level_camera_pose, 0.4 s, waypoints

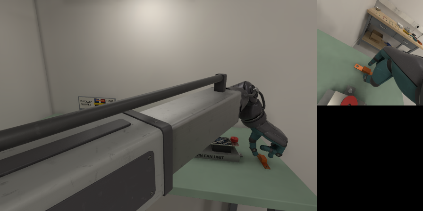R 349 287 472, 4 98 17, 97 0 -22, 13, tips 15 25 122, 15 70 123, 6 36 86, -9 32 78, -18 32 71. Base. Camera 1157, 1 27 96, 100 -2 0
R587572368504598517597500478013t500500500i500500500m500500500r500500500l500500500 B500500500

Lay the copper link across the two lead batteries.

R587575368504598517597500478013t501500500r500500499
